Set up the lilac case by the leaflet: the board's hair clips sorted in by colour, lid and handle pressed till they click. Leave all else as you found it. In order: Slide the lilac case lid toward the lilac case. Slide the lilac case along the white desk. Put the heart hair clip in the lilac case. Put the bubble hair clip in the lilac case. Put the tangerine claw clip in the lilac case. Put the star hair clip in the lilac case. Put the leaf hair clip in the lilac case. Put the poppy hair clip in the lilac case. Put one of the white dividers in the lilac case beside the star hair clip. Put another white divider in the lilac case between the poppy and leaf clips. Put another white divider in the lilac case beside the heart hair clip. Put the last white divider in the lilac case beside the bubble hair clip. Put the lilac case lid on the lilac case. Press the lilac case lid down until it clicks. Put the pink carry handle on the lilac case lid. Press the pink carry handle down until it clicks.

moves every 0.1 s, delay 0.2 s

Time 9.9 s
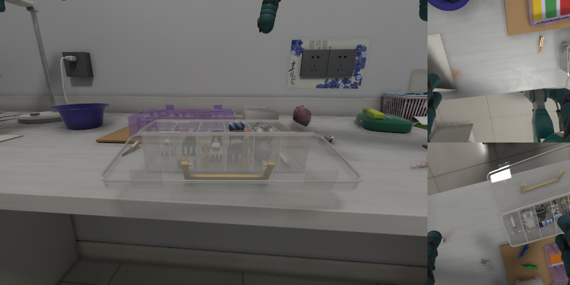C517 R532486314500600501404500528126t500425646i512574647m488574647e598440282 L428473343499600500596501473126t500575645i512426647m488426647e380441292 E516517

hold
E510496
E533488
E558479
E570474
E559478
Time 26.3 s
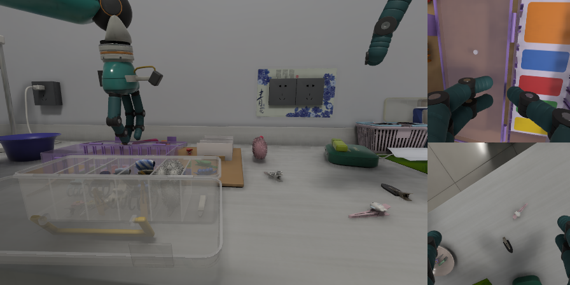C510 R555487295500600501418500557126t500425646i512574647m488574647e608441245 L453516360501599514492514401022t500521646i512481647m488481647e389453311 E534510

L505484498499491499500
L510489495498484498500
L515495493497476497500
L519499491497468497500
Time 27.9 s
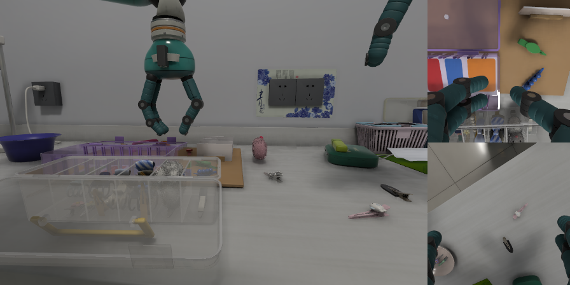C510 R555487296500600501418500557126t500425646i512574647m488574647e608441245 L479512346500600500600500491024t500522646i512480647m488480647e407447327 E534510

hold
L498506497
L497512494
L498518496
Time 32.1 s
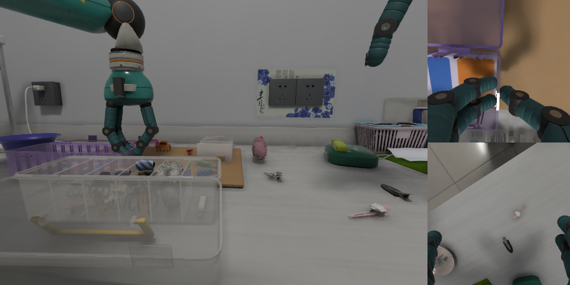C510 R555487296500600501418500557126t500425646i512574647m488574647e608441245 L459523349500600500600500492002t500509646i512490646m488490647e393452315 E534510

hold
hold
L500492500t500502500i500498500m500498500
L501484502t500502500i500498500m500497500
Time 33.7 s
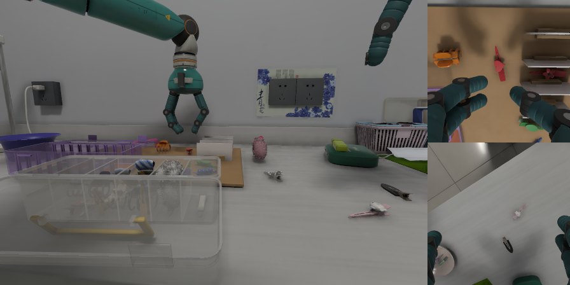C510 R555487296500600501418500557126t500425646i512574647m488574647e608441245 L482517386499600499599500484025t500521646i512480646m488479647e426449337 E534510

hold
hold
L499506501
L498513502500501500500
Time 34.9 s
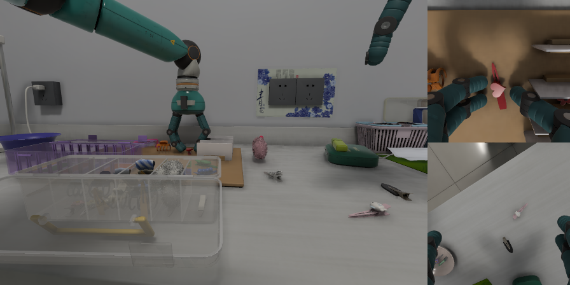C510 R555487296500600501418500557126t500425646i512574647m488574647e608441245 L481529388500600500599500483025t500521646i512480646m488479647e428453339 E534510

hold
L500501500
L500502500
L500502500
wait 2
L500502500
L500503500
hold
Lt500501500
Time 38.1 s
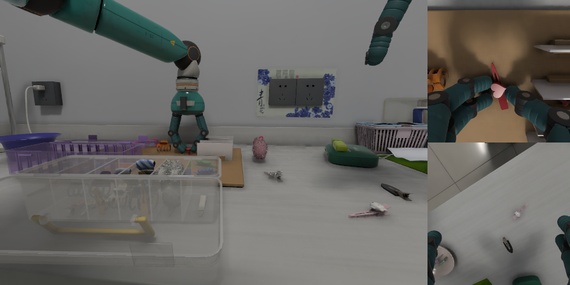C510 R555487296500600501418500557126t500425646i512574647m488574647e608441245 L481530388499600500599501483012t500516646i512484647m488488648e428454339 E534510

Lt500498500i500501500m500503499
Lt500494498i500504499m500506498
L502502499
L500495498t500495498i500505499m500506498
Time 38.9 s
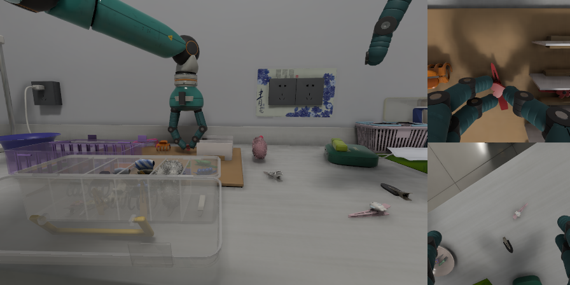C510 R556487296500600501418500557126t500425646i512574647m488574647e608441245 L479524385500600500599500483007t500513645i512485647m488492647e423451336 E534510

L457480467500498501500
L451490464500497500500t500496498i500505498m500502499
L448497461499497500500t500495498m500503499
L447500460499497501500
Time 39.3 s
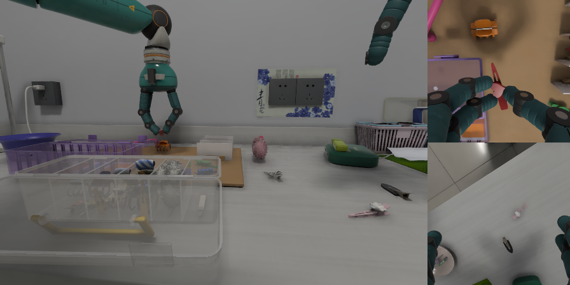C510 R556487296500600501418500557126t500425646i512574647m488574647e608441245 L461515372500600501599500487008t500513645i512485647m488492647e402450324 E534510

L450501461499498501500m500502499e459511454
L456501466499498500500e466513456
L462501471499498500500e474514461
L471501478t500496499e483508470
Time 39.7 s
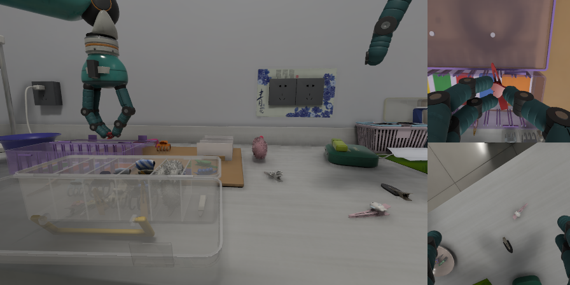C510 R555487296500600501418500557126t500425646i512574647m488574647e608441245 L439514355500600501600500491007t500513645i512486647m488492647e384455303 E534510

L482500486m500501500e490504480
L492500494
Li500504499
hold
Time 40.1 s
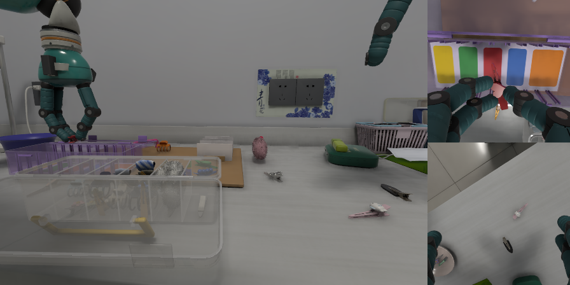C510 R556487296500600501418500557126t500425646i512574647m488574647e608441245 L430515348500600500600500492008t500513646i512486647m488492647e379457294 E534510

L500500500
hold
L499500500500505500500
L498502500500510500500
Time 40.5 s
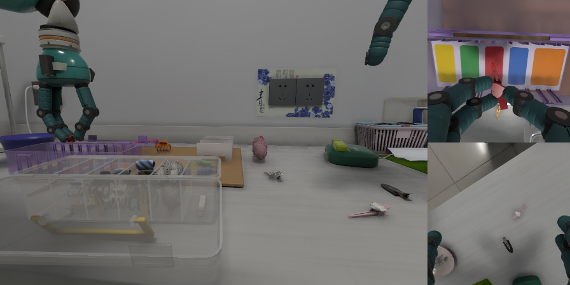C510 R555487296500600501418500557126t500425646i512574647m488574647e608441245 L430515348500600500600500492008t500513646i512485647m488492647e379457294 E534510

L498509500500513500500
L498517500500514500500
L499523500500509500500
L500525500e500501501
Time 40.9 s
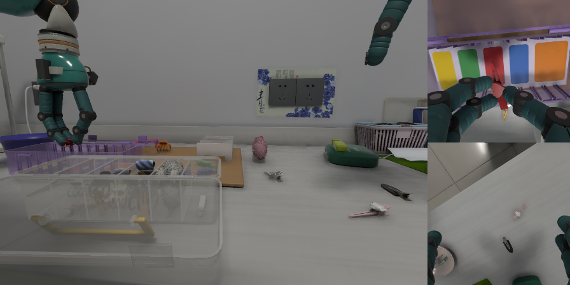C510 R555487296500600501418500557126t500425646i512574647m488574647e608441245 L429519348500600500597500474008t500513646i512485647m488492647e378457293 E534510

L500522500e500503502
L500515500t500497499i500504499
L500508500t500499500i500501500m500501500
L500504500t500501500i500499500m500499500
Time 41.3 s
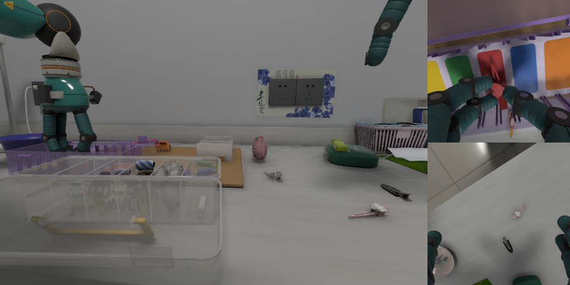C510 R555487296500600501418500557126t500425646i512574647m488574647e608441245 L429528348500600500596500471008t500513646i512485647m488492647e379458294 E534510

Lt500502500i500498500m500498500
Lt500503500i500496500m500496500
Lt500503500m500496500
Li500498500m500494500
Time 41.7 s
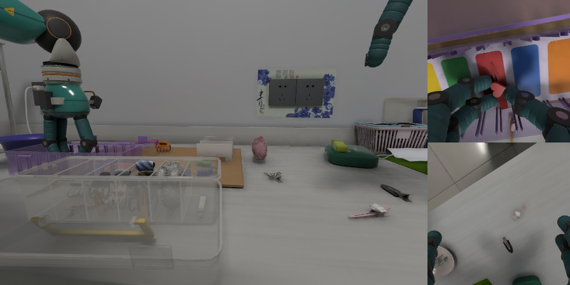C510 R558488296500600501418500557126t500425646i512574647m488574647e610443245 L432530350500600500596500471012t500515646i512483647m488490647e381459296 E534510

L501498500t500502500m500494500
L504491500500501500500t500505499i500498499m500492499
L510482499500503500500
L522474497500505500500t500503500
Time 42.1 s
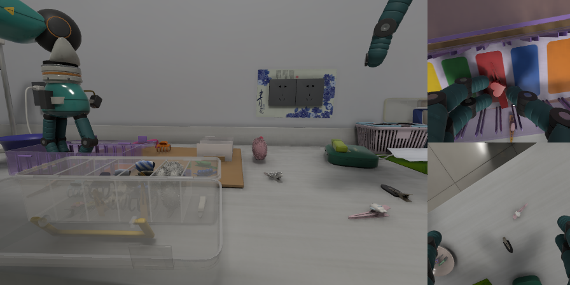C510 R558488296500600501418500557126t500425646i512574647m488574647e610443245 L432528350500600500596500470019t500518646i512481647m488483647e381459296 E534510

L535471496500507500500
L548478495500510500500e518494531
L556489494500511500500e524494538
L562496494500512500500
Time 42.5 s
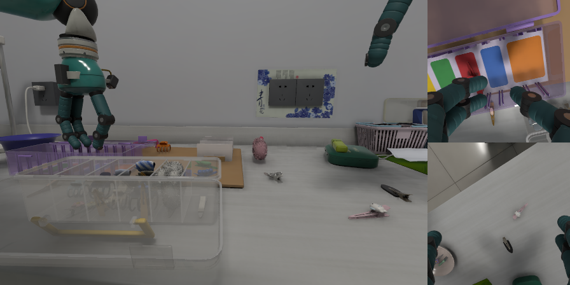C510 R558488296500600501418500557126t500425646i512574647m488574647e610443245 L447518348500600500592500460025t500522646i512479646m488479646e386456304 E534510

L564499494500513500500
L565501492499514500500
L562500493500513499500
L555501494500511499500
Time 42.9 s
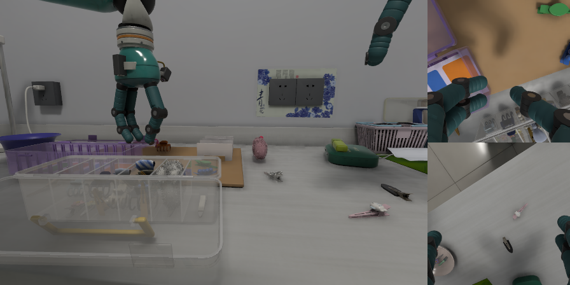C510 R556487296500600501418500557126t500425646i512574647m488574647e608441245 L475515343499600500581501442025t500521646i512479646m488479646e401449322 E534510

L547503495500509499500
L535505496500507499500e531493515
L522506498500505499500
L510504499
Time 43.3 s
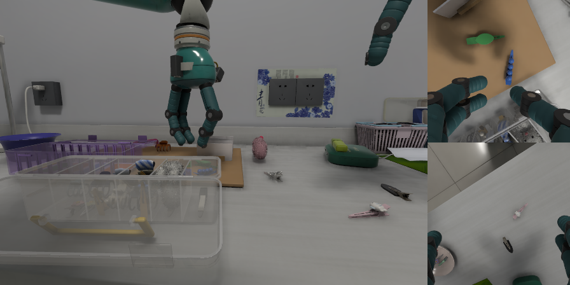C510 R556487296500600501418500557126t500425646i512574647m488574647e608441245 L492517341499600500574500432025t500521646i512479646m488479646e419446333 E534510

hold
hold
L500500500
L500501500
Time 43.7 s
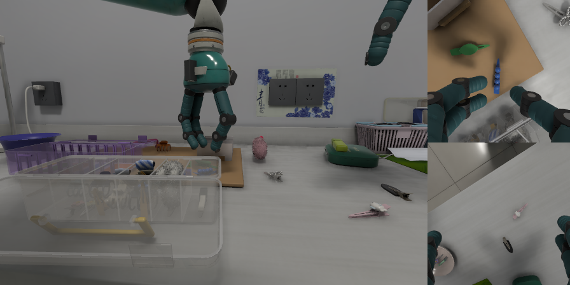C510 R555487296500600501418500557126t500425646i512574647m488574647e608441245 L495518341500600500572500431025t500521646i512479646m488479646e421446334 E534510

L499507500
L498513500500501500500
L499520500
L500524500
L500521501
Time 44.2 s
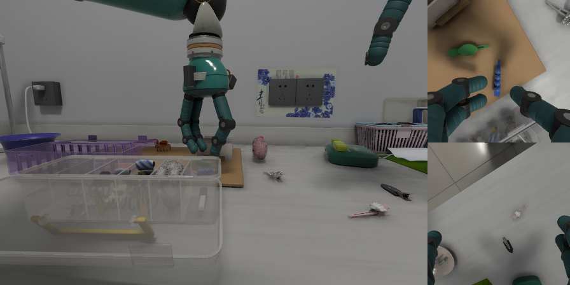C510 R555487296500600501418500557126t500425646i512574647m488574647e608441245 L495522341500600500572500430025t500521646i512479646m488479646e422447335 E534510

L500516501
L500509500
hold
hold
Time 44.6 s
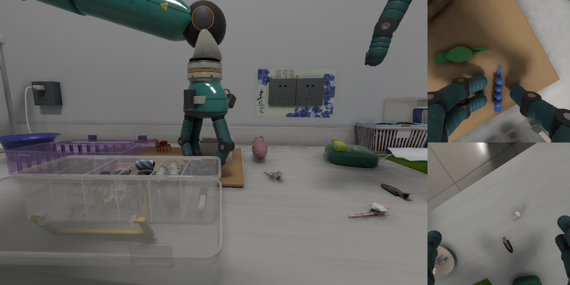C510 R555487295500600501418500557126t500425646i512574647m488574647e608441245 L495530341500600500572500430025t500521646i512479646m488479646e423449336 E534510

Lt500496500i500503500m500503500
Lt500495500i500504500m500504500
Li500504500
Lt500494499i500504500m500504500
Lt500494499i500504500m500504500
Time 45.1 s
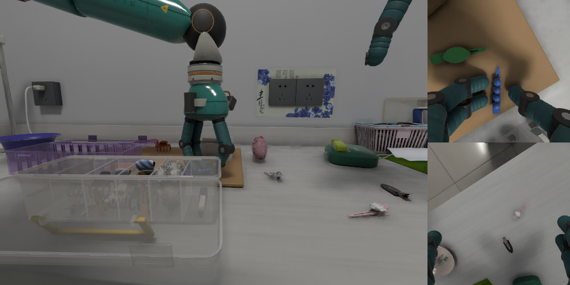C510 R556487295500600501418500557126t500425646i512574647m488574647e608441245 L495530341501600500572499430020t500519646i512482646m488482646e423449336 E534510

Li500504500m500504500
L498502501t500495500i500504500m500504500
Lt500495500i500504500m500504500
Lt500495500i500504500m500504500
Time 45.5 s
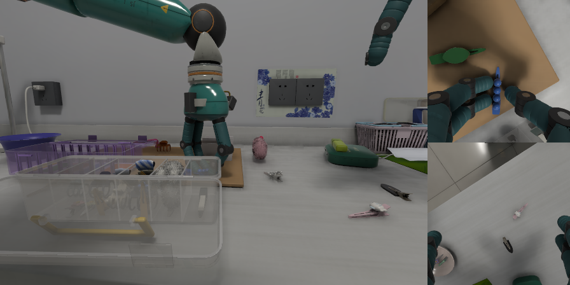C510 R555487296500600501418500557126t500425646i512574647m488574647e608441245 L495530341501600500572499430012t500515645i512486646m488485646e423449336 E534510

Lt500494500i500504500m500504500
Li500505500m500504500
Lt500499499i500500501m500505500
Lt500496498i500502499m500501499
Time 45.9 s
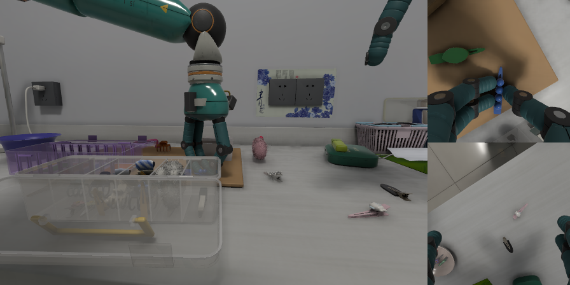C510 R555487296500600501418500557126t500425646i512574647m488574647e608441245 L495530341501600500572499430006t500513647i512490647m488489647e423449336 E534510

Lt500492496i500504497m500503498
L498501501t500490496i500505497
L494494502500498501500t500491497i500504498
L488484502500496501500m500503499
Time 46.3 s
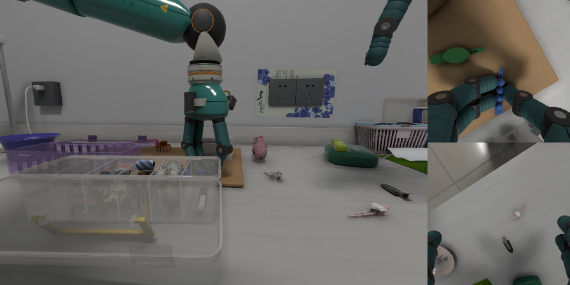C510 R555487296500600501418500557126t500425646i512574647m488574647e608441245 L495530341501600500572499430004t500511645i512490646m488490646e423450336 E534510

L476474504500491500500t500494498i500506498m500504499
L463469506500486500500
L449475508500482500500t500495498
L441483510500479500500
